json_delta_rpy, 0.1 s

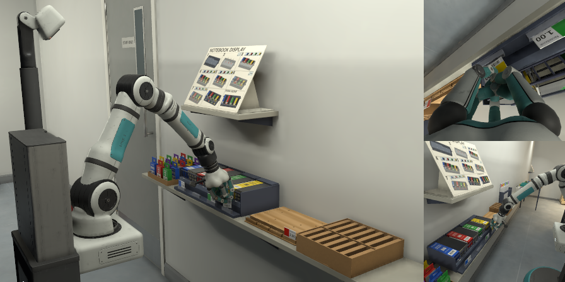R 642 149 60, 39 -4 -92, 92 3 39, 2, tips 0 -2 143, -14 4 118, 6 11 148, -6 11 148, 20 7 92. Base. Camera -347 -1274 637, 54 82 -19, 84 -55 -2

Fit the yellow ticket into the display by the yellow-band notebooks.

{"arm": {"position": {"x": 1.2, "y": 0.6, "z": -0.5}, "grip": 0.00}}
